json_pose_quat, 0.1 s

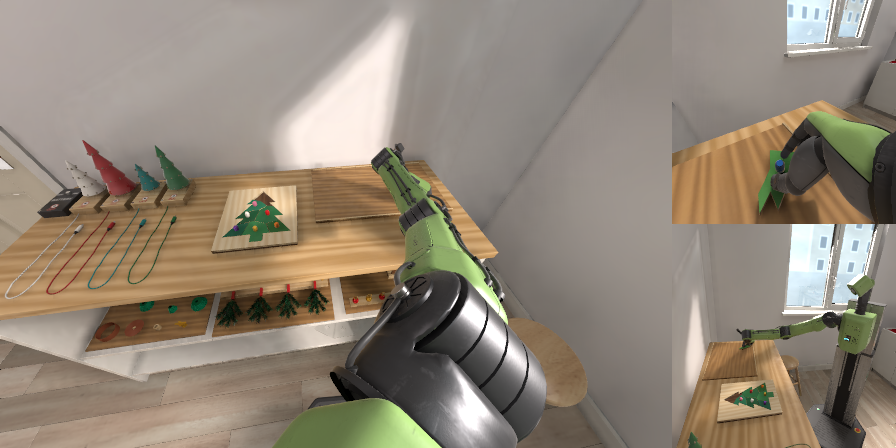R 306 -760 34, 2 -55 -84, -100 -3 0, 15, tips 15 25 125, 15 68 126, 6 43 74, -10 40 66. Base. Head -49 46. Camera 103 -61 558, 46 -52 -72, -75 -66 0
{"arm": {"position": [0.306, -0.760, 0.034], "rotation": [0.198, 0.689, -0.666, 0.206], "gripper": 0.015, "thumb": [0.015, 0.025, 0.125], "index": [0.015, 0.068, 0.126], "middle": [0.006, 0.043, 0.074], "ring": [-0.010, 0.040, 0.066]}, "base": [0.000, 0.000, 0.000], "head": [-0.849, 0.799]}

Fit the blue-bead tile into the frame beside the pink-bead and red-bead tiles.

{"arm": {"position": [0.305, -0.761, 0.034], "rotation": [0.197, 0.689, -0.666, 0.206], "gripper": 0.008, "thumb": [0.015, 0.031, 0.125], "index": [0.015, 0.062, 0.126], "ring": [-0.010, 0.041, 0.066]}, "base": [0.000, 0.000, 0.001]}
